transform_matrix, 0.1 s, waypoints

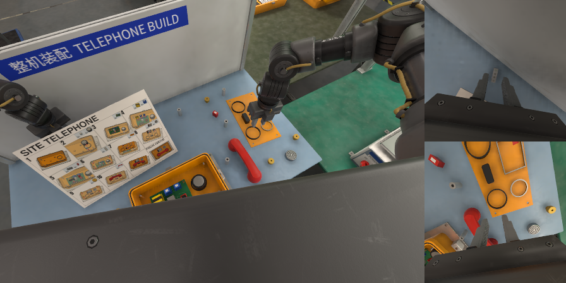R 472 -261 932, 0 0 -100, 10 -100 0, 30. L 576 523 907, 19 20 -96, 69 -72 -1, 30. Base. Camera 112 -10 1558, 44 -8 -90, -17 -99 0
right matrix: 0.995 0.098 0.000 0.472 0.098 -0.995 0.004 -0.261 0.001 -0.004 -1.000 0.932; gripper: 0.030
left matrix: 0.697 0.691 0.190 0.576 0.663 -0.722 0.197 0.523 0.273 -0.012 -0.962 0.907; gripper: 0.030
base: 0.000 0.000 0.000

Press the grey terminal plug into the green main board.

right matrix: 0.996 0.089 0.001 0.471 0.089 -0.996 0.006 -0.261 0.002 -0.006 -1.000 0.932
left matrix: 0.702 0.684 0.199 0.576 0.657 -0.729 0.192 0.520 0.276 -0.004 -0.961 0.872
base: 0.000 0.000 -0.001
